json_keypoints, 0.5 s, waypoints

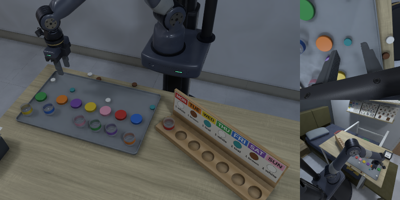R 420 -327 116, 1 1 -100, -100 -6 -1, 40. Base. Camera 1118 302 871, -63 -24 -74, -34 94 -1
{"arm": {"points": [419.4, -328.1, 235.8, 450.1, -325.8, 116.0, 390.0, -329.1, 115.7]}, "base": [0.0, 0.0, 0.000]}

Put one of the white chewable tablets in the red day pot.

{"arm": {"points": [406.5, -412.6, 188.0, 437.8, -413.1, 68.4, 377.7, -413.0, 67.7]}, "base": [0.1, -0.2, 0.000]}
